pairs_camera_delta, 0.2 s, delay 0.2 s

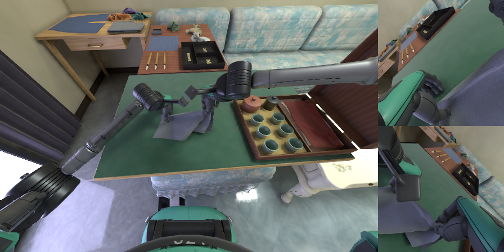R 67 -62 488, 0 58 81, -24 -79 57, 0, tips 15 37 125, 20 51 126, 4 49 127, -13 47 122, -28 49 110. L -92 -50 574, 0 59 81, -10 81 -58, 42, tips 15 -19 125, 21 -75 125, 4 -75 125, -13 -76 122, -28 -78 109. Base. Head 0 42. Camera 1212, 0 -59 -81

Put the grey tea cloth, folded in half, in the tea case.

R: position x=+0 y=+0 z=+0 thumb thumb_x=+2 thumb_y=+21 thumb_z=-8 index index_x=+0 index_y=-12 index_z=-5 middle middle_x=+0 middle_y=-7 middle_z=-4 ring ring_x=+0 ring_y=+1 ring_z=+0 little little_x=+0 little_y=+0 little_z=+0 | L: position x=+0 y=+1 z=+0 grip=-7 thumb thumb_x=+0 thumb_y=-6 thumb_z=+0 index index_x=+0 index_y=+5 index_z=+0 middle middle_x=+0 middle_y=+5 middle_z=+0 ring ring_x=+0 ring_y=+6 ring_z=+0 little little_x=+0 little_y=+5 little_z=+0 | base forward=+0 left=+0 turn_left=+0.0 | head pan=+0.1 tilt=+0.0
